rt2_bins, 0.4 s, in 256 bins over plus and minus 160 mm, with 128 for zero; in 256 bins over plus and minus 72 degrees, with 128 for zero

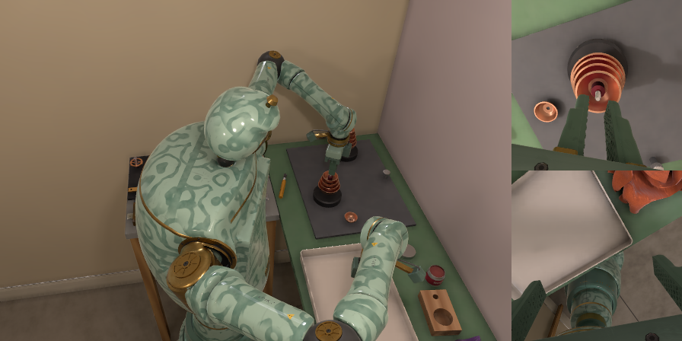R 395 -116 263, 0 0 -100, 0 -100 0, 110. L 300 408 150, 1 0 -100, 16 99 0, 18. Base. Camera 247 -686 1168, -14 71 -69, 98 19 0

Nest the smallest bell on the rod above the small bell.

0 128 128 128 128 128 128 0 168 102 114 128 128 128 121 128 128 128
